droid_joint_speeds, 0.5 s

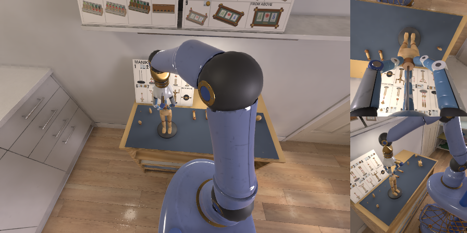R joints -34 21 -1 99 -2 59 -33, 443 247 254, 2 -2 -100, 39 92 -1, 25, tips 0 -21 146, 17 10 146, -18 10 146. Torso joints 576. Base. Camera 12 158 789, 57 5 -82, 9 -100 0

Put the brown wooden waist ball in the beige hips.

[0.00, 0.02, 0.00, 0.02, 0.00, -0.05, 0.00, 0.93, 0.000, 0.000, 0.000, 0.000, 0.000, 0.000, 0.000, 0.000, 0.000, 0.000, 0.000, 0.000, 0.000]
